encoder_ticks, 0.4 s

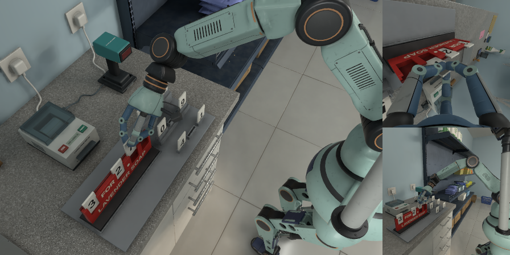R joints -32 32 83 54 52 -73, 436 477 151, -13 73 -67, 37 66 65, 0, tips 0 -8 145, 5 1 145, -10 5 146. Torso joints 269. Base. Camera 37 693 831, 38 -43 -82, -73 -68 2
1686,2409,2998,2659,2641,1218,0,0,-8,145,5,1,145,-10,5,146,269,0,0,2048

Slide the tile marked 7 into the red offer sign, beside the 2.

1687,2417,3005,2669,2633,1202,17,0,9,134,-17,-9,127,16,-9,127,269,0,0,2048
